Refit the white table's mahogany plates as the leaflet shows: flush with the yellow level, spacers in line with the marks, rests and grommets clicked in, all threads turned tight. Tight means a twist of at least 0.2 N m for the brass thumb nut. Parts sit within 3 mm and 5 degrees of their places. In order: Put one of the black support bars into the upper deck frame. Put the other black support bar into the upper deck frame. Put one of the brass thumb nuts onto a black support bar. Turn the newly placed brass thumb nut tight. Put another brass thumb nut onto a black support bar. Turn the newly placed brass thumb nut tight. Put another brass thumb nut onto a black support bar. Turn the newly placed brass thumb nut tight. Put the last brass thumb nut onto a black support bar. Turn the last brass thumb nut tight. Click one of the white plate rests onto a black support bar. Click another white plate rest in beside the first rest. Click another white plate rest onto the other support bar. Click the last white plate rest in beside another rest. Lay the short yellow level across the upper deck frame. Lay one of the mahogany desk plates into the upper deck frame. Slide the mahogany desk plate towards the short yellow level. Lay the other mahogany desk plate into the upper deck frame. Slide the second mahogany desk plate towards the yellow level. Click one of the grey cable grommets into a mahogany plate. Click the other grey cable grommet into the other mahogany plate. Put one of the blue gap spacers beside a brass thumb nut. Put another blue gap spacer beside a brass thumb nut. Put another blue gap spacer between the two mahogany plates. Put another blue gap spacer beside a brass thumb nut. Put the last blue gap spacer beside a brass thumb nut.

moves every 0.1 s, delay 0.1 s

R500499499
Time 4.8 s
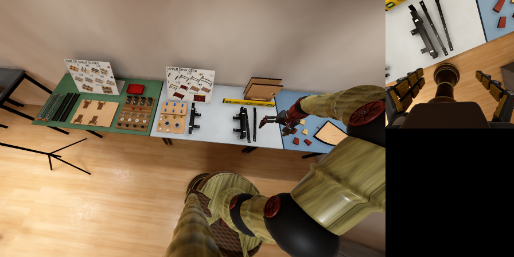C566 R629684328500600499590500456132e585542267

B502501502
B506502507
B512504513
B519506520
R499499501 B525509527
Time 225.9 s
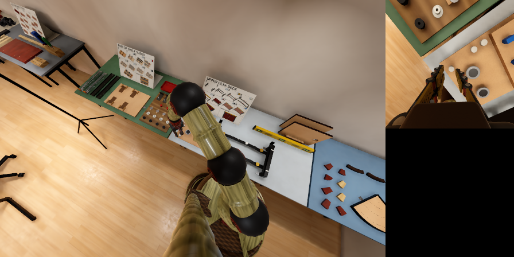C566 R478743346500600500584500554032e503579306

hold
hold
hold
hold
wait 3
R500498498
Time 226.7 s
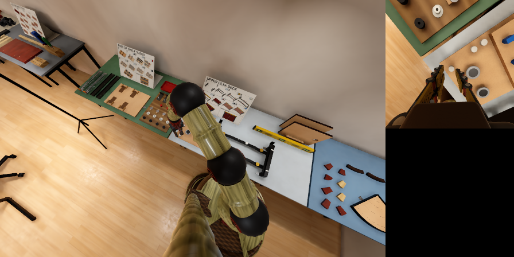C566 R478743346500600500584500554032e503579307

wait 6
R503504499
R504511499
R505517499
R503518500
R502516499
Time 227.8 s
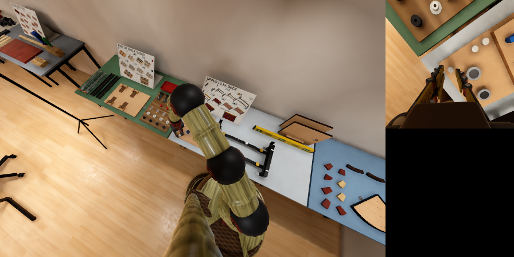C566 R479747346500600500584500554032e503583308

R501512498
R501505498
hold
R501498499
R501498499500500500468
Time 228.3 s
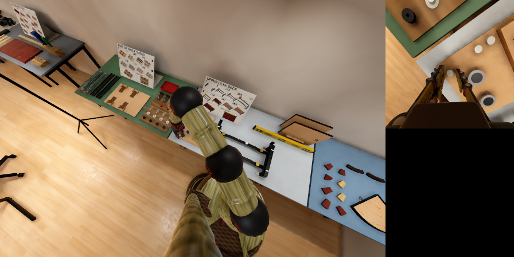C566 R479753346500600500584500554032e502587310

hold
R500498499
hold
hold
hold
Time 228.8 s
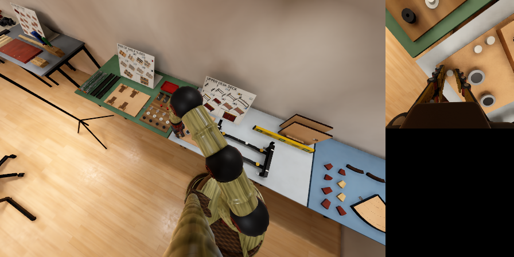C566 R479753346500600500584500554024e502587310

hold
hold
hold
hold
hold
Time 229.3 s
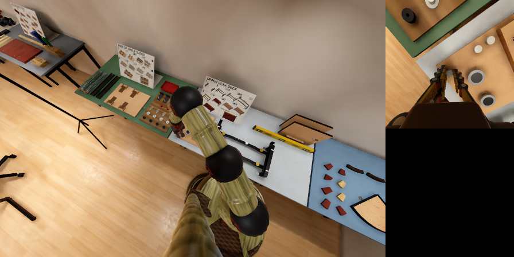C566 R479753346500600500584500554018e502587310

hold
R501489499
R501477498500502500500
R501463499501505500500
R505456497500509500500
